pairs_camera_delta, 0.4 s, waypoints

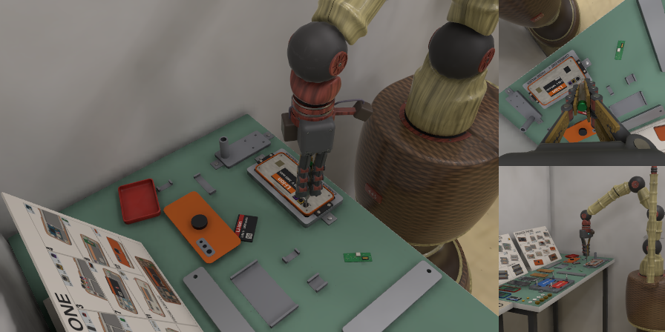R 106 32 822, 4 68 73, 12 72 -68, 10. Base. Camera 1567, -4 -69 -72

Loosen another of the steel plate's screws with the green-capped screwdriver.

position x=+1 y=-1 z=+0 rotation rx=+2.3 ry=+36.9 rz=+38.9 grip=-10 | base forward=+0 left=+0 turn_left=+0.0
